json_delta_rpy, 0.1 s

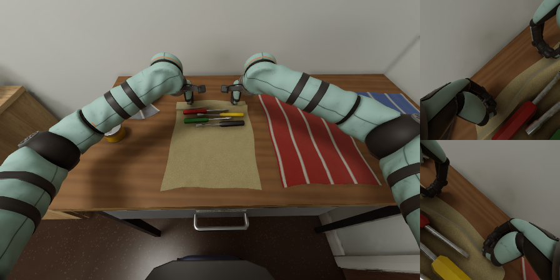R 662 -86 130, 0 12 -99, 100 0 0, 0, tips 14 37 100, 17 48 102, 4 53 103. L 660 68 131, 0 -12 -99, -100 0 0, 0, tips 14 -40 99, 17 -48 102, 4 -52 103. Base. Head 0 39. Camera 212 0 525, 59 0 -81, 0 -100 0

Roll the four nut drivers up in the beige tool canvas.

{"right": {"position": {"x": -1.1, "y": -0.5, "z": -0.2}, "grip": 0.08, "thumb": {"thumb_x": -2.2, "thumb_y": -12.6, "thumb_z": 4.7}, "index": {"index_x": 0.8, "index_y": 7.1, "index_z": 3.5}, "middle": {"middle_x": 0.0, "middle_y": 1.4, "middle_z": 2.5}}, "left": {"position": {"x": -0.8, "y": -0.1, "z": 0.5}, "grip": 0.03, "thumb": {"thumb_x": -2.0, "thumb_y": 18.2, "thumb_z": 8.1}, "index": {"index_x": 0.8, "index_y": -9.4, "index_z": 4.6}, "middle": {"middle_x": 0.0, "middle_y": -2.5, "middle_z": 2.6}}}
